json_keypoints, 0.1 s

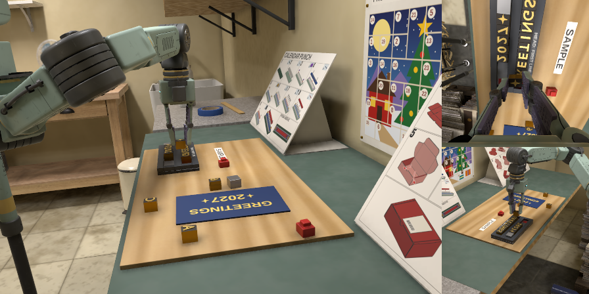R 592 77 946, -4 0 -100, 99 10 -4, 25. Camera 584 -831 1177, 12 95 -28, 99 -14 -7
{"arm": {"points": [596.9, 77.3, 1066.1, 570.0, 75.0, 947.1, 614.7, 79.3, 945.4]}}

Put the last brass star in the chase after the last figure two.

{"arm": {"points": [577.6, 81.1, 1060.6, 545.1, 81.5, 943.3, 586.0, 82.2, 939.2]}}
